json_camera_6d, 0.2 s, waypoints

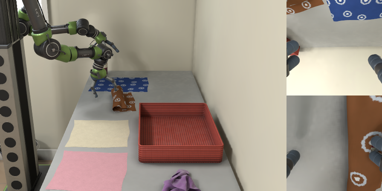R -216 -23 2053, 31 87 40, 94 -34 2, 100, tips 0 -59 145, 12 59 147, -12 58 146. L -179 -258 2156, 68 73 7, 28 -35 89, 99, tips 0 58 146, 12 -57 147, -12 -58 146. Base. Camera 1587, 0 -93 -37
{"right": {"position": [-0.216, -0.023, 2.053], "rotation": [-0.154, -0.365, 0.918, 0.939, -0.343, 0.021], "gripper": 0.100, "thumb": [0.000, -0.059, 0.145], "index": [0.012, 0.059, 0.147], "middle": [-0.012, 0.058, 0.146]}, "left": {"position": [-0.179, -0.258, 2.156], "rotation": [-0.680, 0.582, 0.445, 0.284, -0.351, 0.892], "gripper": 0.099, "thumb": [0.000, 0.058, 0.146], "index": [0.012, -0.057, 0.147], "middle": [-0.012, -0.058, 0.146]}, "base": [0.000, 0.000, 0.000]}

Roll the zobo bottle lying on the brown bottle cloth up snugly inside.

{"right": {"position": [-0.198, -0.024, 2.055], "rotation": [-0.154, -0.364, 0.919, 0.941, -0.339, 0.023], "gripper": 0.100, "thumb": [0.000, -0.058, 0.145], "index": [0.012, 0.058, 0.147], "middle": [-0.012, 0.058, 0.146]}, "left": {"position": [-0.179, -0.258, 2.156], "rotation": [-0.680, 0.582, 0.445, 0.284, -0.351, 0.892], "gripper": 0.100, "thumb": [0.000, 0.059, 0.146], "index": [0.012, -0.057, 0.147], "middle": [-0.012, -0.058, 0.146]}, "base": [0.000, 0.000, 0.000]}
